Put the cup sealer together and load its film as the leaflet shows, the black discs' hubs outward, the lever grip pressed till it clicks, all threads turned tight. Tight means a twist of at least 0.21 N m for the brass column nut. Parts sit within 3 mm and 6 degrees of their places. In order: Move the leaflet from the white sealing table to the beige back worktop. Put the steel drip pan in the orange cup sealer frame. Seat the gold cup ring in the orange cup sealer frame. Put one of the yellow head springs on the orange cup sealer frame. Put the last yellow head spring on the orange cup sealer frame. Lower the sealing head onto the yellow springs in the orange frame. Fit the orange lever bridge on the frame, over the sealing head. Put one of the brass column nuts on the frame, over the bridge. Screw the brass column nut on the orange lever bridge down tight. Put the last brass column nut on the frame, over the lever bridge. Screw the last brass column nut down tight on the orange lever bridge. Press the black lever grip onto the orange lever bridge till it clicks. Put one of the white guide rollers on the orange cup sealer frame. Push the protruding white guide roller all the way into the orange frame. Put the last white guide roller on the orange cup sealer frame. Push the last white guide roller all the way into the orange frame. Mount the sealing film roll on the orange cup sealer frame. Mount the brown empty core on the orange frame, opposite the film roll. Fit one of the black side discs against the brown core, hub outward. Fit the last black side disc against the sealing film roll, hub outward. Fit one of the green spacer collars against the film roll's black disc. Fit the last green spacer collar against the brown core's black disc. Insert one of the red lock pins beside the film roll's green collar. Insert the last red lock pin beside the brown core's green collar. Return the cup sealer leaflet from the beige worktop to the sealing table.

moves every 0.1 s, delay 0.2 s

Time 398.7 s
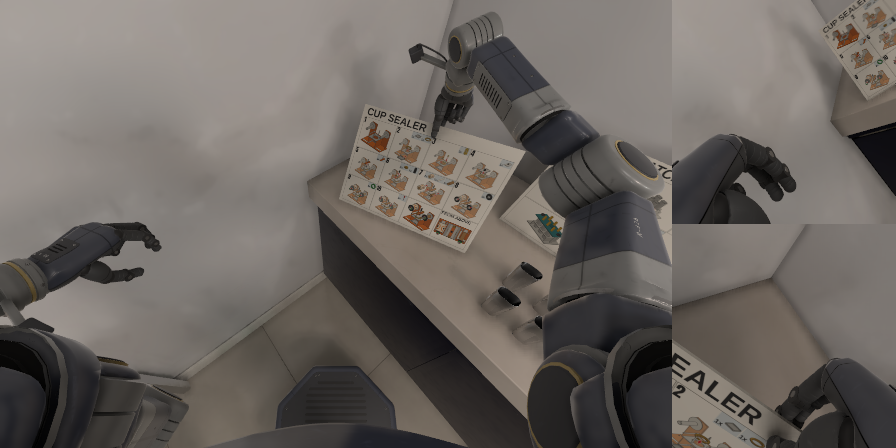C555 R568597394490598482548521585000t515539623i521552625m507552625r491541557l479539552e591558309 L416600302511594532468534411034t514478625i523429625m506429626r490460566l478461560e428627241 E500554

R490485480
R489485480500500500500t502524489m498487493r500501499l500501499
R488485478500498500500
R488485475500495500500e510494494
R486485472499491500500t501525489m498489494r500501499l500501500
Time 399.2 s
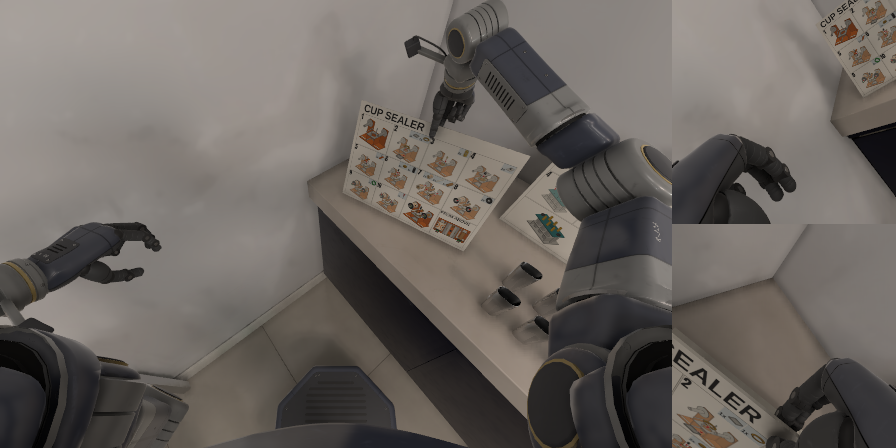C555 R562590384490598482547520586000t516539624i521552625m507550625r490542556l478541551e596557306 L416600302511594532468534411034t514478625i523429625m506429626r490460566l478461560e428627241 E500554

R484485468499487500500
R483485466500485500500
R483485465500483500500t500526488m499490494
R483485465499483500500e509498493
R482485465499483501500e506497495
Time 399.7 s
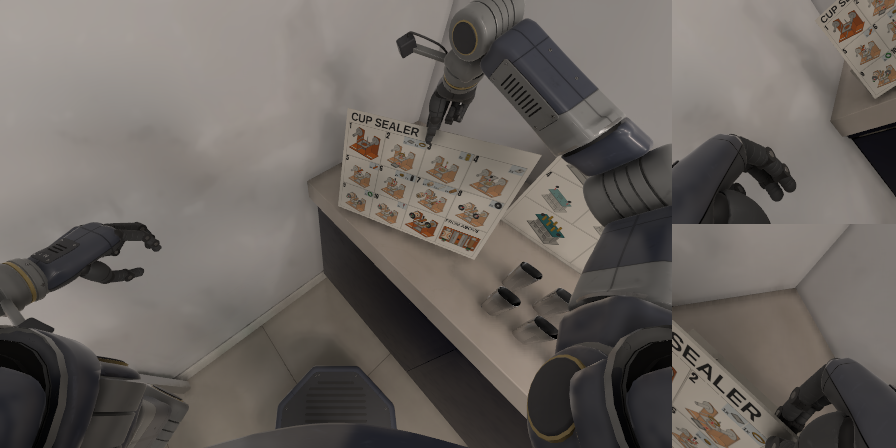C555 R555583370494598481531520593000t516539624i520552625m506550625r490543556l478542551e602556302 L416600302511594532468534411034t514478625i523429625m506429626r490460566l478461560e428627241 E500554

R484486469499484501500e505498496
R488489475499487500500e503494497
R492492483499492500500e503491497
Rt499526488
R500498498
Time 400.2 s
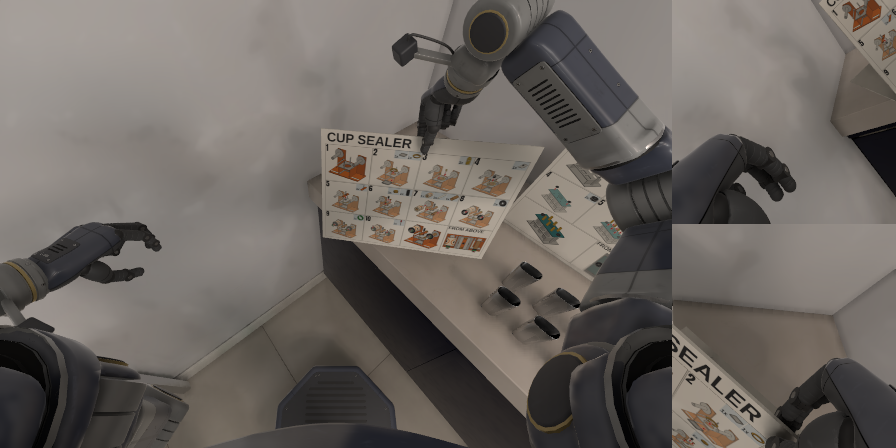C555 R546576352500598480501520598000t516539624i521551625m508550625r490543556l478542551e606554299 L416600302511594532468534411034t514478625i523429625m506429626r490460566l478461560e427627241 E500554

hold
R500499499
hold
hold
B496502503
